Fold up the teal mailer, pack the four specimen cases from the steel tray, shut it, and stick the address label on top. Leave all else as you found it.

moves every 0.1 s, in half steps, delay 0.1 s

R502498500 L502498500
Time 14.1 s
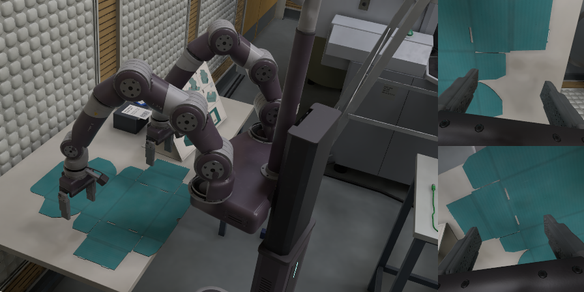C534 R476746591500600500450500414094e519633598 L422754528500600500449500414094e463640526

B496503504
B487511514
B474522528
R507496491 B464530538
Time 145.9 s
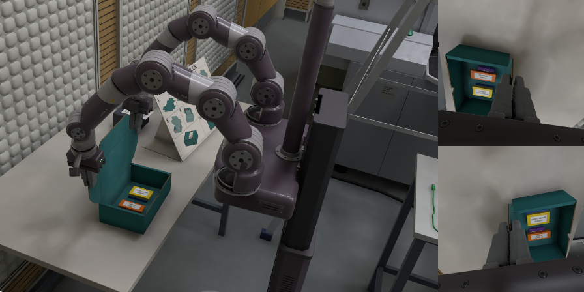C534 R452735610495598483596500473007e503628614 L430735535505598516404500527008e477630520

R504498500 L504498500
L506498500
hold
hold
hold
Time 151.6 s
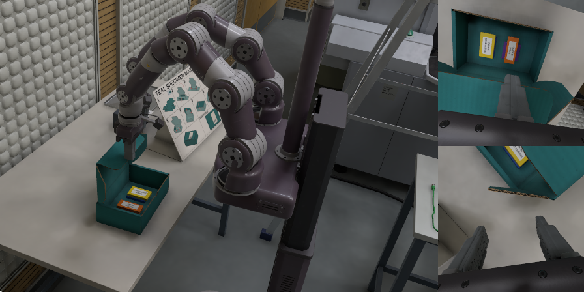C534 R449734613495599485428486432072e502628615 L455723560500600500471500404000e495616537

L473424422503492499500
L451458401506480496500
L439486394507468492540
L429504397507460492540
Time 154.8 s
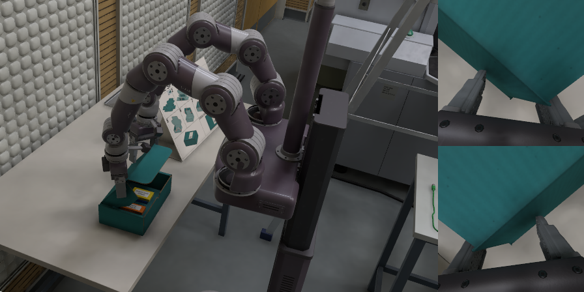C534 R463747587495599485428486433073e502630600 L451747548504599515523514404072e481629529

R521544513 L510542480
R516538513 L507536483
R512532513 L504530484
R508522512 L500520489
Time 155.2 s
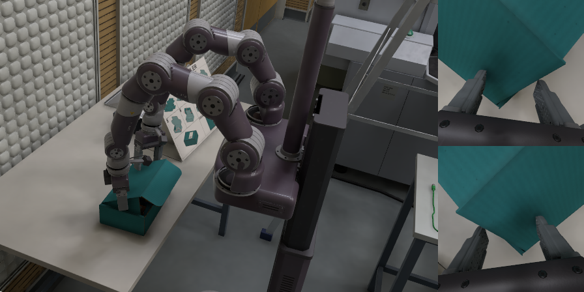C534 R466756589495599484428486432072e500636601 L452756544505599515524514404072e477635528

R505512509 L498512493
hold
R503502503
hold
hold
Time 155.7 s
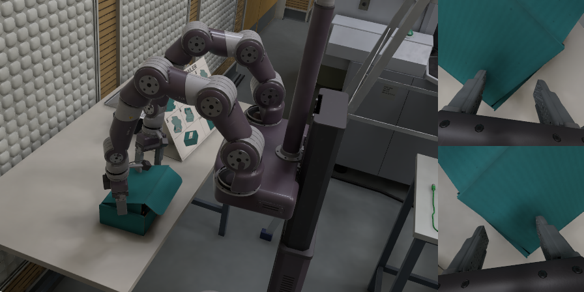C534 R467758590495599484428486433073e499638602 L452758543505599515524514404072e476637527

R492482510 L492482499
R481460516 L477462499500502500500
R464432525 L456448502507516503500
R457412526 L439450506515532506500
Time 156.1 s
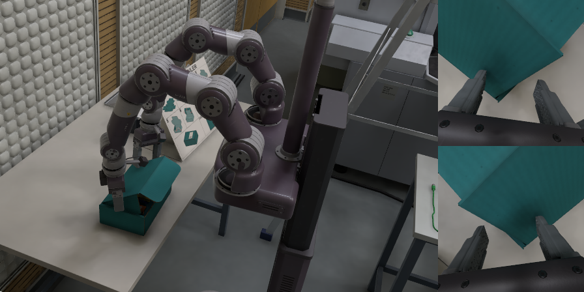C534 R464753592495599485428486432072e500636603 L448753543505599516522514403072e477635526

R470390512 L421468510522552509500
R493378491500494500504 L415494514526562510500
R505386470504468501500 L428532512522554509500
R511412457507438503500 L451562509517536507488
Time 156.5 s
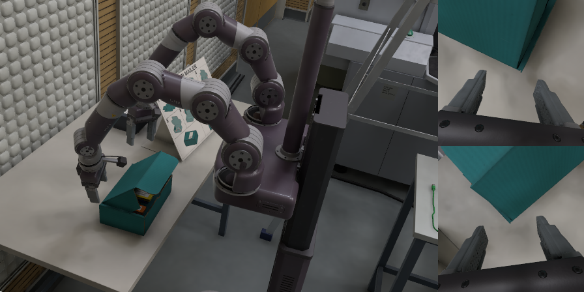C534 R459734594495599485429486432074e507623604 L434748545507596527490528404072e472638522

R512444442507414505500 L476584506509518504500
R513470430507402505500 L496592500
R511486423509398506500 L506586500
R511494423509398506500 L509570499
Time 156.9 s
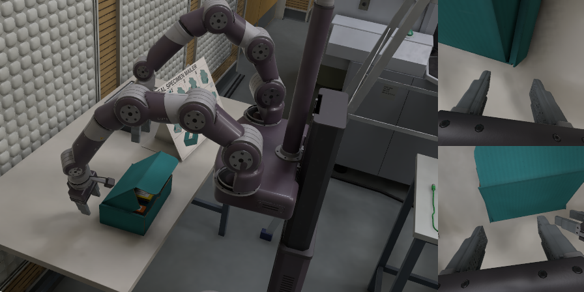C534 R461720581500599489484489402076e513617598 L427766546511594533473535410060e465655521

R511498423509398506500 L506540500
R509498422508398507500 L504514500
R507500423508398507500
R501504423506400507500
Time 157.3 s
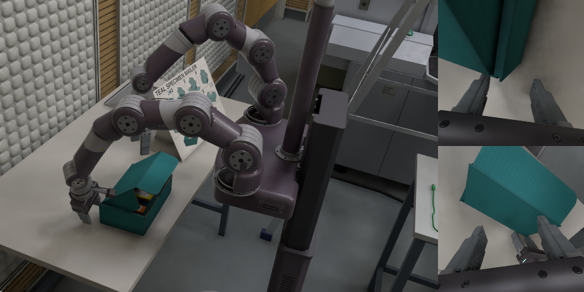C534 R462720564500600496555497417076e513619588 L428774545510594533473534410060e463663521

R492510422506404507500
R486514426506412507500
R491510451505444504500
R498504482501478503500
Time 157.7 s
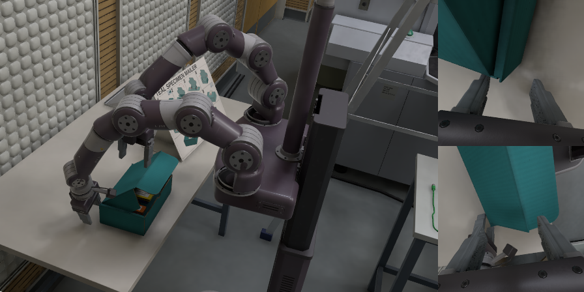C534 R460723549497600501595503468076e511623578 L428774545510594533474534410060e463663521

hold
hold
hold
hold
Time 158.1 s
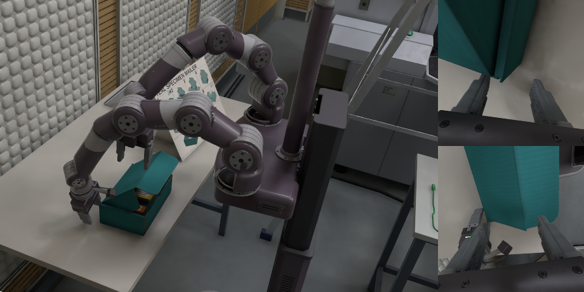C534 R460723548496600501596504472076e511624576 L428774546510594533474534410060e463663521

R509518499 L506498500
R517536496 L511498500
R521546495 L513498499
R520546497 L513498499
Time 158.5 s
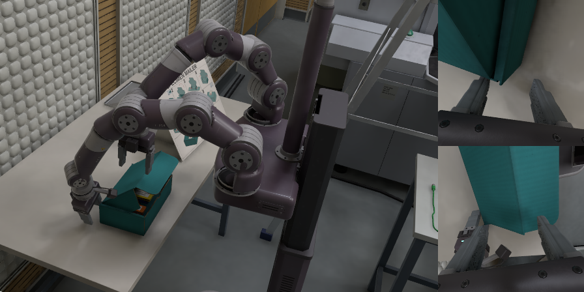C534 R462728547496600501596504472076e511626575 L429774545510594533474534410060e463662521

R520546497 L509498499
R520544497
R516540498499500497500
R509532499
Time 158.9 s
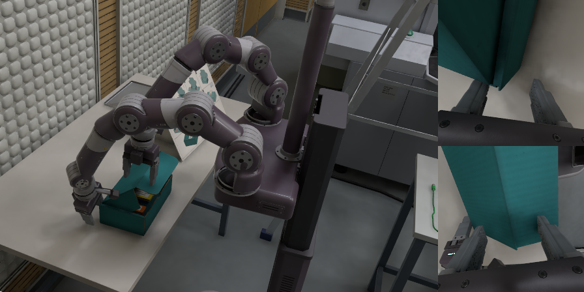C534 R466738546497600501596504472076e509630573 L430774545510594533474534410060e464662521

R504528501499500497500
R501528503
R496532505499500502500
R491534505500500504500
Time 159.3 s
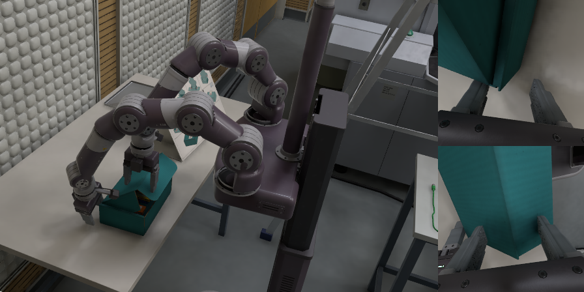C534 R466744546499600501596501471076e507634571 L430774545510594533474534410060e464662521

R487528506501500503500
R484520507499500497500 L504498501
R480516507498500495500
R482516508
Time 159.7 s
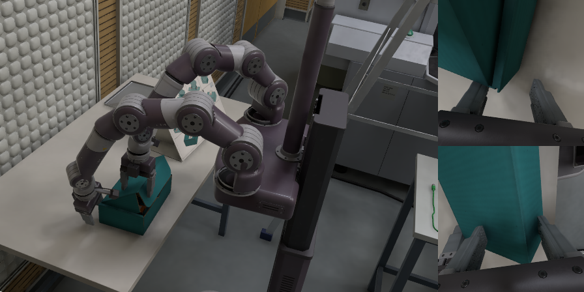C534 R463750547500600500596500471077e504639571 L430774545509594533474534410060e464662521

R491522505503500510500
R502526501506500522500
R509530499508500529500
R512532498509500527518
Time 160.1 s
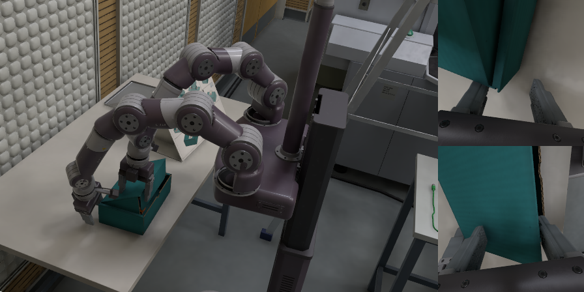C534 R462755548492600503596508472077e503642570 L430774545509594533474534410060e464662521

R517522496505500515500
R519508495499500502500
R520506499497500490500
R515512500496500483500
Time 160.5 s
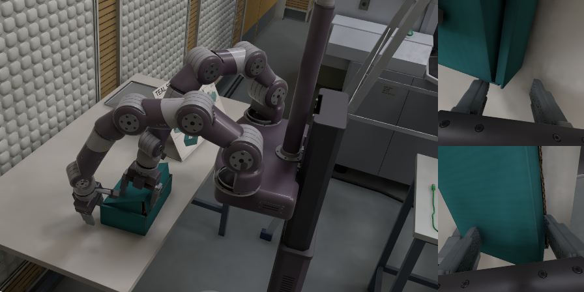C534 R464758546483598505594517472094e506643567 L431774545510594533474534410060e464662521

R513516501495500481500
R508518501493500480500
R506520502495500481500
R506520502494500483500
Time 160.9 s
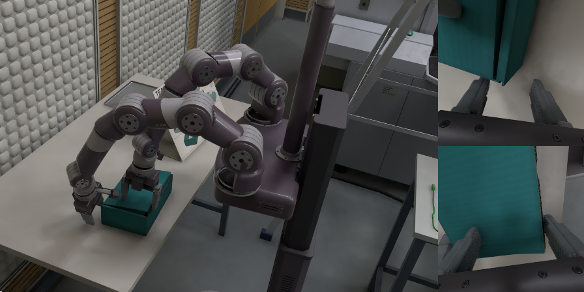C534 R466761546494600502596507472094e503646567 L431774545510594533474534410060e464662521

hold
R506510502
hold
hold
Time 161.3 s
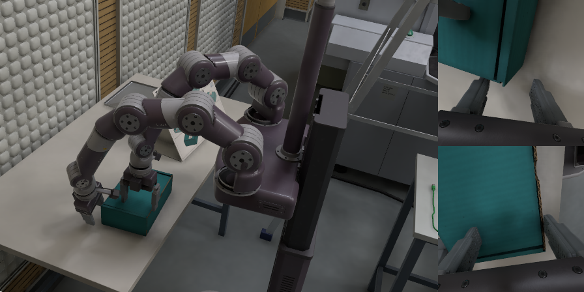C534 R466762546500600500596500472094e501648568 L431774545510594533474534410060e464662521

hold
hold
L499498502
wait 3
R507456505 L497464492
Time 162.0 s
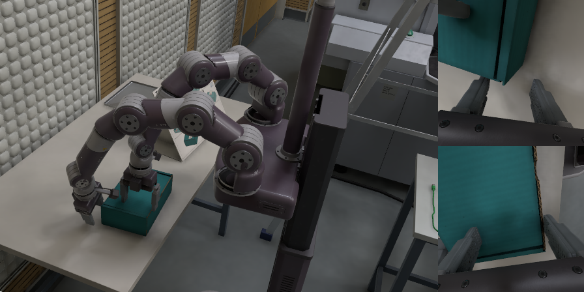C534 R466762546500600500596500472094e501648568 L430774545510594533474534410060e464662521

R507404514 L492432482499502502500
R506376539 L491414475495512507500
R511388571498506499460 L493416474490524513474
R510408599495528507460 L490418470482538523500
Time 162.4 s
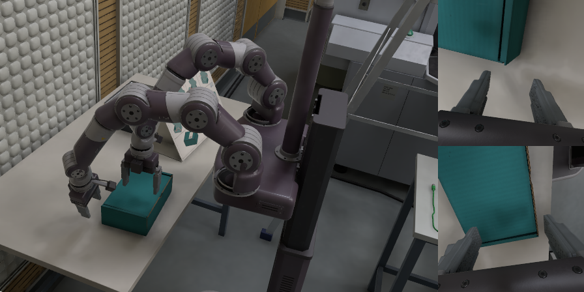C534 R466744551500600499596499472094e505636573 L428761541508595531467532411060e466653519

R509428613492554514460 L492420467477550530500
R510436622490568520460 L496420462474556533500
R510436622489570522500 L502422458473558535500
R510436622489570522500 L510426452473558535500
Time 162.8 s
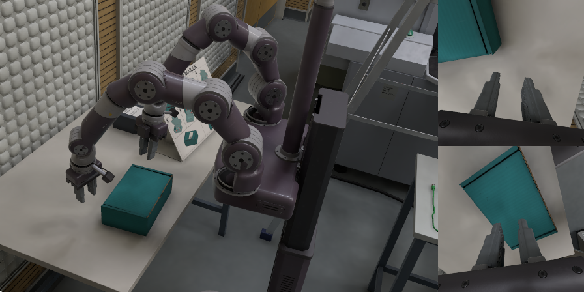C534 R467730574488599494578506438018e514619589 L426745534495599515434508425034e473637519

R509436624490572520500 L515434452475554531500
R508436626490572520500 L513458468483536521500
R508438626491572522500
R506438627491572522500 L501498498
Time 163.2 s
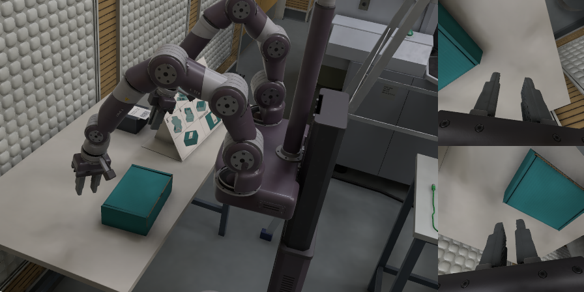C534 R468717599470595496538508408018e528609603 L428734526479598506415485449034e485624518

R506438627489572522500
R509436628489572522500
R511438623492568520500
R511460580496544511500
